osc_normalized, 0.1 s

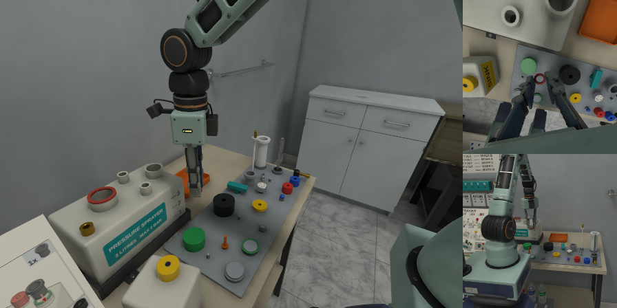R 501 -9 925, -1 -1 -100, 50 -87 1, 24. Base. Camera 224 315 1232, 44 -76 -47, -86 -51 3

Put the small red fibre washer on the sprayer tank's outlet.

[0.123, 0.090, 0.074, 0.000, 0.000, 0.000, 0.73, 0.000, 0.000, 0.000]
